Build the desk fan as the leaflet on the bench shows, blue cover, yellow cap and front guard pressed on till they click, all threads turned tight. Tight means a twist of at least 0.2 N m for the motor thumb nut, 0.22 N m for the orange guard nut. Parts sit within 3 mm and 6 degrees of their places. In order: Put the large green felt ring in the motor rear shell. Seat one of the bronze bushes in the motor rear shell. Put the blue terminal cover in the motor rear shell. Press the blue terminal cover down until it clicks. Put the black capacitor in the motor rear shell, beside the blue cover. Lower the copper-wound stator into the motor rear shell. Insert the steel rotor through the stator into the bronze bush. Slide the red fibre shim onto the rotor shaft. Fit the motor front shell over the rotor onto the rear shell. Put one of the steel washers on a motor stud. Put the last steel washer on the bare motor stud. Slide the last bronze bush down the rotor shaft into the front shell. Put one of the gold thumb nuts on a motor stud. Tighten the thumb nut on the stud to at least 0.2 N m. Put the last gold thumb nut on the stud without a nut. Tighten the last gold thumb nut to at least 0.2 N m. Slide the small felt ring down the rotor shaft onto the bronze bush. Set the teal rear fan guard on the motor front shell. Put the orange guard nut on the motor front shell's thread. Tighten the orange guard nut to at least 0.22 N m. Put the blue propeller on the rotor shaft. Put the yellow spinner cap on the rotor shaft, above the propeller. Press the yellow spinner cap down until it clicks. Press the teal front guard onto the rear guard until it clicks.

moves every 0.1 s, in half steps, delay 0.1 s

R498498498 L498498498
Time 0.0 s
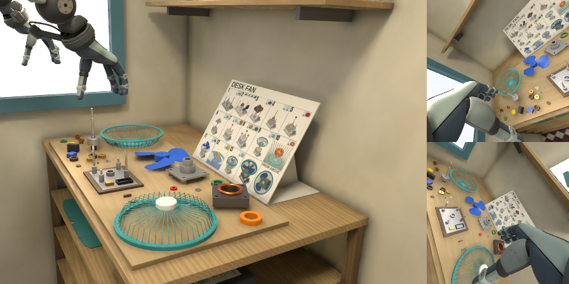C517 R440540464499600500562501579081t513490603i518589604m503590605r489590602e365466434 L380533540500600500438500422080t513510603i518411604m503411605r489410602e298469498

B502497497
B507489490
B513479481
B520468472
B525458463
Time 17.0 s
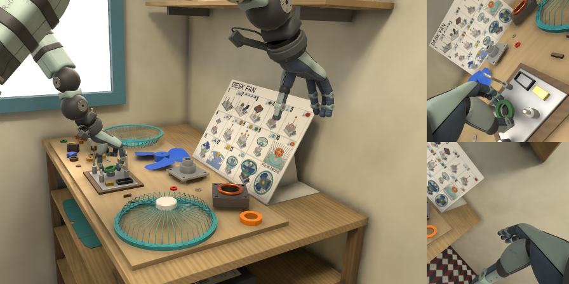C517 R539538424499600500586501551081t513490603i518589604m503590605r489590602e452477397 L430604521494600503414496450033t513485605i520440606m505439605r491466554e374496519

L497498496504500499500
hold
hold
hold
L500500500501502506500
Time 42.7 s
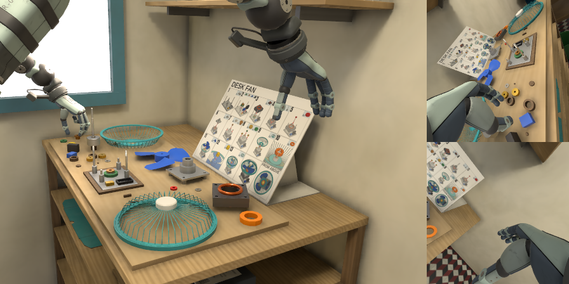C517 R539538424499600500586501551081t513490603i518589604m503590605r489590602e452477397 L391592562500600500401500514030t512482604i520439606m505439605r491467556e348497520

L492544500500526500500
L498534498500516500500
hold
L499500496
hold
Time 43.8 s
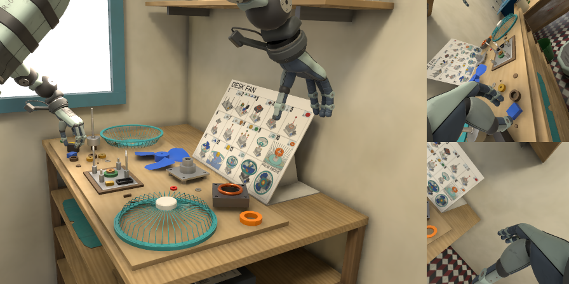C517 R539538424499600500586501551081t513490603i518589604m503590605r489590602e452477397 L389601563500600499406500533030t512482604i520439606m505439605r491467556e349507525

L499498496
hold
L499500496
L499510496502498500500
L499522496
L497526496
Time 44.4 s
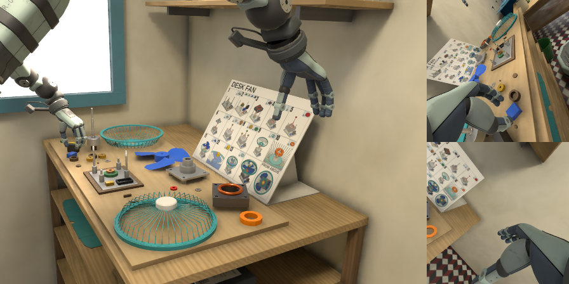C517 R539538424499600500586501551081t513490603i518589604m503590605r489590602e452477397 L390603563500600500406500533030t512482604i520439606m505439605r491467556e349508525

L497524496502500500500
L499518496
L499514496
hold
hold
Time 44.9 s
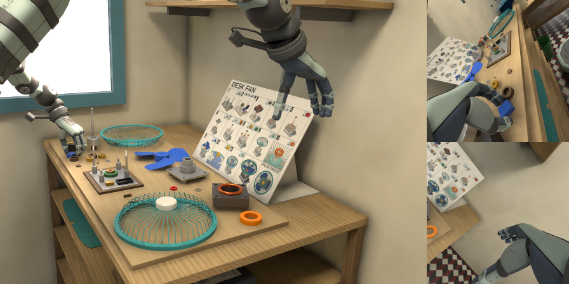C517 R539538424499600500586501551081t513490603i518589604m503590605r489590602e452477397 L389608563500600501406500533030t512482604i520439606m505439605r491467556e350512527

hold
Lt500496500i500505500m500504500
Lt500495500i500506500m500505500
Lt500495500i500506500m500505500
Lt500496500i500506500m500505500
Lt500496500i500506500m500505500
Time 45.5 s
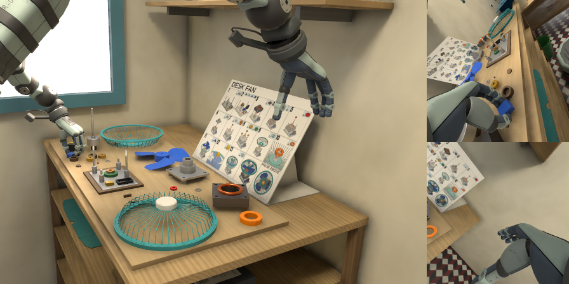C517 R539538424499600500586501551081t513490603i518589604m503590605r489590602e452477397 L389608563500600501406500533020t513477604i520445606m505444605r491467556e350512527

Lt500501500i500507500m500505500
Lt500498499i500503499m500501499
Lt501492498i499503498m500502499r500500498
Lt502487497i499503498m500502498
Li499504498r500500497
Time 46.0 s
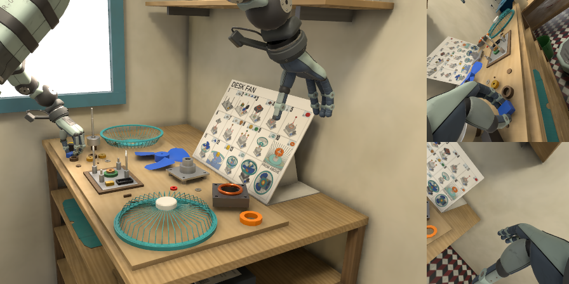C517 R539538424499600500586501551081t513490603i518589604m503590605r489590602e452477397 L389608563500600501406500533016t512477604i520448606m506447605r491466555e350512527

L500492498i499506498m499504498
L499482496r500500498
L499470496r500500498
L499460496
L500464498t501490498m500504499r500500498
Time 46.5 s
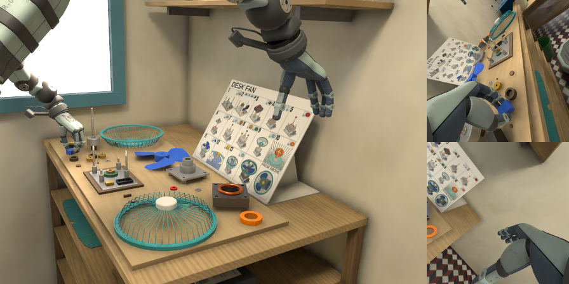C517 R539538424499600500586501551081t513490603i518589604m503590605r489590602e452477397 L389604563501600501406500533016t513476604i520448605m505447605r491466551e350510526

L500480498
Lr500499498
hold
hold
Lr500499498
hold
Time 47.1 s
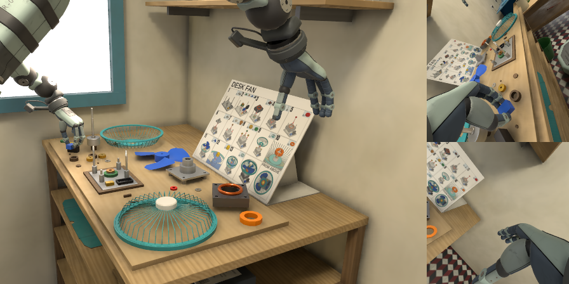C517 R539538424499600500586501551081t513490603i518589604m503590605r489590602e452477397 L389601563500600501406500533016t513476605i520448605m505447605r491465548e350506525

L499498494
hold
hold
hold
L501472496500504502500
L504448489501510504500
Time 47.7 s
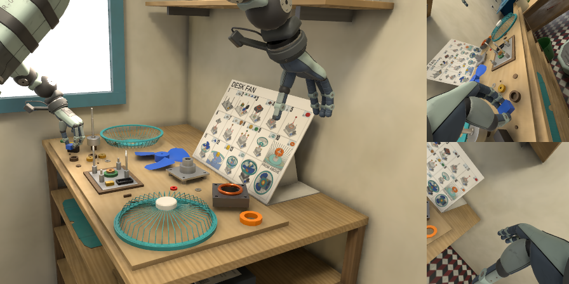C517 R539538424499600500586501551081t513490603i518589604m503590605r489590602e452477397 L389601563500600501406500533016t513476605i520448605m505447605r491465547e350506525

L521428471501514504500
L535422450501518506500
L551438431501520506500
L561460416501522506500t500490497r500499500
L566476411502522508500e555454467
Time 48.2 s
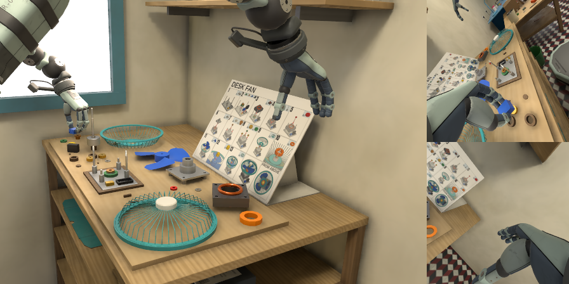C517 R539538424499600500586501551081t513490603i518589604m503590605r489590602e452477397 L398584551496600502412495547016t513476605i520448605m505447605r491465547e357491518

L567482409502520508500
L567484409501520506500
L567484409501520506500
L569484409499520506500
L569484409499522506500
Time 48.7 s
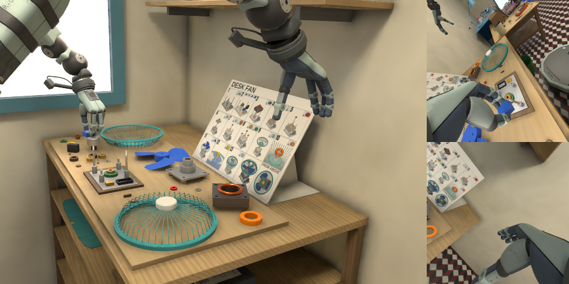C517 R539538424499600500586501551081t513490603i518589604m503590605r489590602e452477397 L416580528490599505423489563016t512476604i520448605m505447605r491464547e371480508

L569486409501522506500
L565496409501520506500
L558526421501520506500
L546558436501520506500
L527584462501520506500
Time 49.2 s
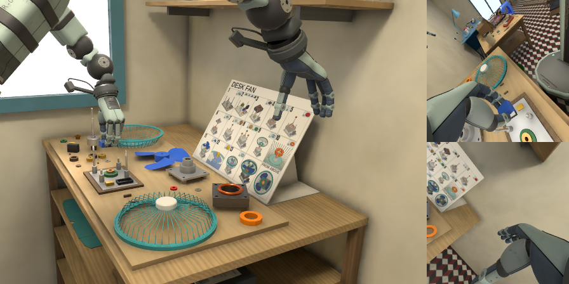C517 R539538424499600500586501551081t513490603i518589604m503590605r489590602e452477397 L433582506485598508437484576016t512476604i520448605m505447605r491464547e387477498

L509594484501520504500
L501584496501514504500
L498562498500508502500
L498530498500504500500
L498508498
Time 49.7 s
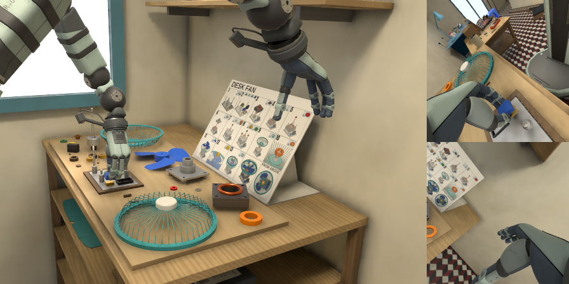C517 R539539424499600500586501551081t513490603i518589604m503590605r489590602e452477397 L436603502482598511448481584016t512476604i520448605m505447605r491464547e403491501

hold
hold
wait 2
L498498500
L498498502
hold
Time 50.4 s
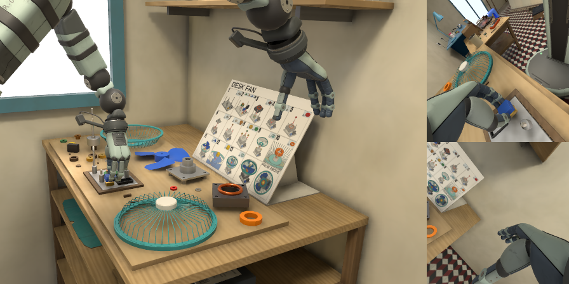C517 R539539424499600500586501551081t513490603i518589604m503590605r489590602e452477397 L436603502482598511448481584016t512476604i520448605m505447605r491464547e403492501

hold
hold
L498502498500498500500
L498504498498496500500
L498504498t502490497i499506499
L498504498
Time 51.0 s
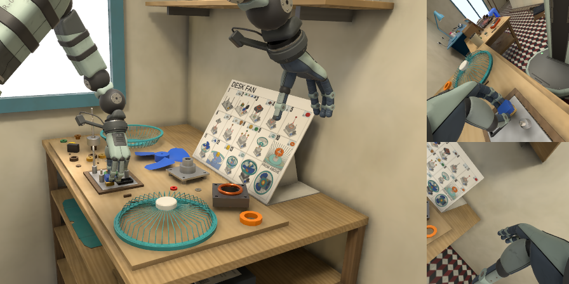C517 R539538424499600500586501551081t513490603i518589604m503590605r489590602e452477397 L436603503482598510447482583016t512476604i520448605m505447605r491464547e403493502

L498504498
L496502499
L494500499500500498500
L492498500497500495500
L492500502495500487500
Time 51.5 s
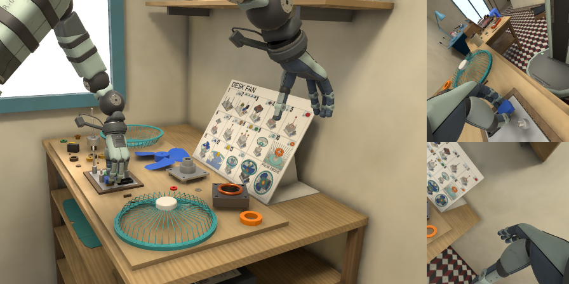C517 R539539424499600500586501551081t513490603i518589604m503590605r489590602e452477397 L435604503482598509447482583016t512476604i520448606m505447605r491464547e403493503

L492500502492500481500
L492500502492500479500
L492502502492500481500
L496502501493500487500
L498502498496500493500
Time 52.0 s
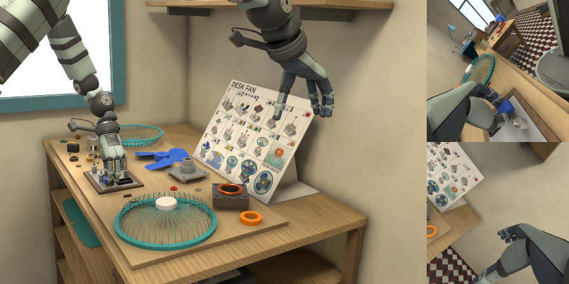C517 R539538424499600500586501551081t513490603i518589604m503590605r489590602e452477397 L434605503497600503445496584016t512475604i520448606m505447605r491464547e397495509

hold
L498500498500500498500
hold
hold
L500504500495502503500
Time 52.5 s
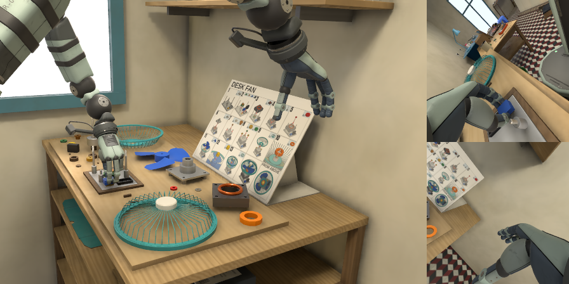C517 R539539424499600500586501551081t513490603i518589604m503590605r489590602e452477397 L434605503501600501445500584016t512476604i520448606m505447605r491464547e396496510

L500508502491504504500t501493498i499505498
L500506502493504504500t500498500i500502500m500501500
Lt500501500i500499500m500499500
hold
Lt500501500i500499500m500499500
